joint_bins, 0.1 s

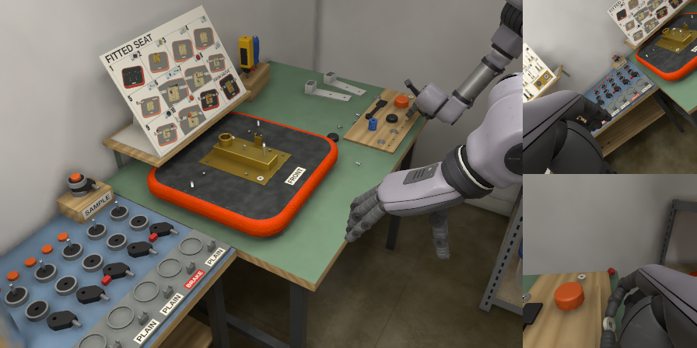R joints -40 11 72 -34 -69 -164, -29 -513 31, 21 -54 -81, -92 -40 3, 6, tips 16 31 108, 22 60 109, 5 44 72, -11 40 64, -27 38 58. L joints 10 36 124 52 -89 -18, 475 325 399, 6 7 -100, -74 67 0, 96, tips 15 12 123, 26 -105 124, 5 -106 125, -16 -106 122, -40 -102 103. Torso joints 653. Base. Camera 755 751 893, -16 -77 -62, -97 22 -3

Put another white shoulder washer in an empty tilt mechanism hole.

134 129 132 140 115 127 13 128 128 128 128 128 128 128 128 128 128 128 128 128 128 128 128 128 128 128 128 128 255 128 128 128 128 128 128 128 128 128 128 128 128 128 128 128 128 128 128 128
